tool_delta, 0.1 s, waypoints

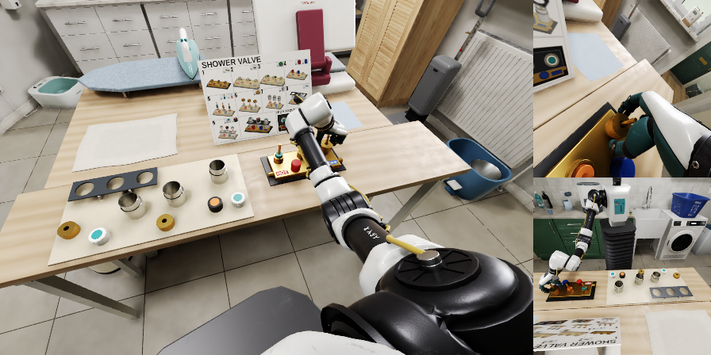R 226 567 614, 0 100 0, 85 0 53, 53, tips 15 13 124, 24 81 125, 6 81 126, -10 40 61, -22 40 55. Base. Camera 630, 2 78 63, 100 -2 0

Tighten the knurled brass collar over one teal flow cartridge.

R501501500500500417499t500500500i500500500m500499500r500500502l501499504 B500500500
